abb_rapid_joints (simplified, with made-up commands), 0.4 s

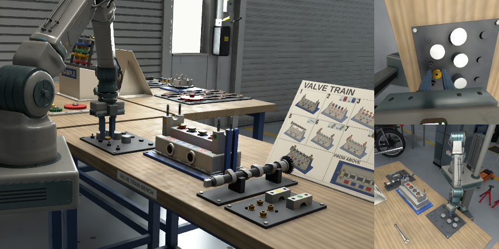R joints -46 43 16 101 -17 38 -37, 334 443 855, 0 0 -100, 95 32 0, 24. Torso joints 527. Base. Camera 50 -1123 1244, 34 92 -21, 94 -34 4
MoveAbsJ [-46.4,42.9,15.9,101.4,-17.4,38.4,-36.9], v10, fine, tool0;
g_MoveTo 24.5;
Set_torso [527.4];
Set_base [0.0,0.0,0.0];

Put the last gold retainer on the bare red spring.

MoveAbsJ [-41.7,35.6,18.5,102.9,-15.2,44.2,-41.0], v200, fine, tool0;
g_MoveTo 0.0;
Set_base [-0.1,0.0,0.0];
